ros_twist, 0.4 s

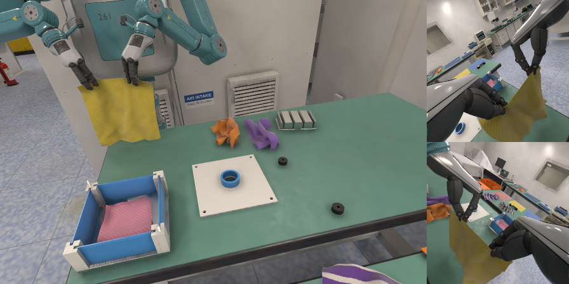R 344 -90 261, -8 25 -96, 95 32 0, 0, tips 12 42 125, 23 47 125, 3 51 126. L 342 30 253, -7 -24 -97, -95 30 0, 0, tips 13 -42 124, 25 -46 124, 2 -49 127. Base. Camera 1102 175 503, -81 10 -57, 18 98 -8

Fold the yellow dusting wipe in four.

right_twist: {linear: {x: -0.020, y: -0.030, z: -0.010}, angular: {x: -0.02, y: -0.01, z: 0.00}}
right_gripper: {position: 0.000}
right_thumb: {thumb_x: 0.000, thumb_y: 0.000, thumb_z: 0.000}
right_index: {index_x: 0.000, index_y: 0.000, index_z: 0.000}
right_middle: {middle_x: 0.000, middle_y: 0.000, middle_z: 0.000}
left_twist: {linear: {x: -0.021, y: -0.030, z: -0.017}, angular: {x: 0.00, y: 0.00, z: 0.00}}
left_gripper: {position: 0.000}
left_thumb: {thumb_x: 0.000, thumb_y: 0.000, thumb_z: 0.000}
left_index: {index_x: 0.000, index_y: 0.000, index_z: 0.000}
left_middle: {middle_x: 0.000, middle_y: 0.000, middle_z: 0.000}
cmd_vel: {linear: {x: 0.000, y: 0.000}, angular: {z: 0.000}}
